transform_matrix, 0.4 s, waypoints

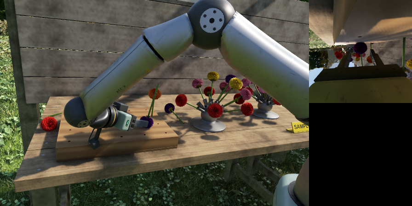R 576 17 78, -12 -93 -35, 99 -13 0, 59. Base. Camera 205 537 349, 49 -82 -30, -84 -53 8
matrix: 0.047 0.991 -0.123 0.576 0.351 -0.132 -0.927 0.017 -0.935 0.000 -0.355 0.078; gripper: 0.059
base: 0.000 0.000 0.000

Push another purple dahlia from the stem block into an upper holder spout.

matrix: 0.036 0.993 -0.109 0.569 0.359 -0.115 -0.926 -0.028 -0.933 -0.005 -0.361 0.059; gripper: 0.055
